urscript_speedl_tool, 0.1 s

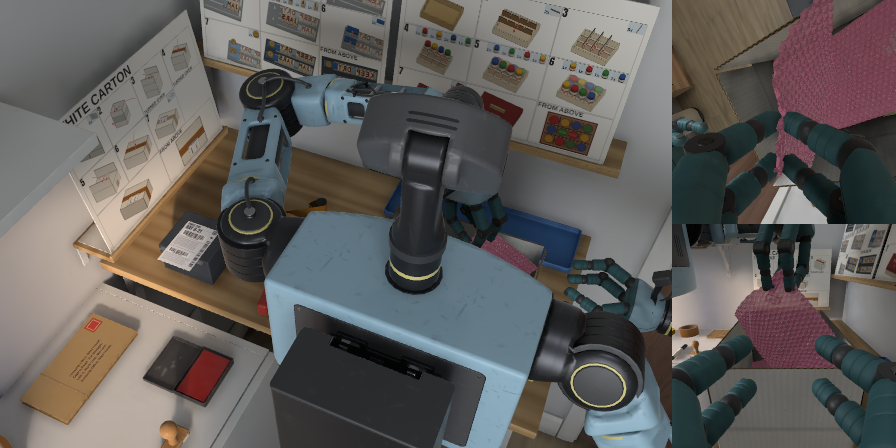R 379 892 679, -91 0 41, 41 0 91, 43, tips 19 -30 131, 19 30 131, -19 30 131, -19 -30 131. L 225 843 745, 24 93 -28, -59 37 72, 0, tips 18 5 131, 19 -9 132, -19 -8 132, -19 5 131. Base. Camera 1993, -1 74 68, 100 1 0

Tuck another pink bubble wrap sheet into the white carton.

speedl(in_tool([0.000, 0.000, 0.000, 0.00, 0.00, 0.00]), a=5) # right
rq_move(156) # right
set_thumb([0.000, 0.000, 0.000]) # right
set_index([0.000, 0.000, 0.000]) # right
set_middle([0.000, 0.000, 0.000]) # right
set_ring([0.000, 0.000, 0.000]) # right
speedl(in_tool([-0.014, 0.116, 0.014, -0.07, 0.13, 0.28]), a=5) # left
rq_move(255) # left
set_thumb([0.000, 0.000, 0.000]) # left
set_index([0.000, 0.000, 0.000]) # left
set_middle([0.000, 0.000, 0.000]) # left
set_ring([0.000, 0.000, 0.000]) # left
set_base([0.000, 0.000, 0.00])
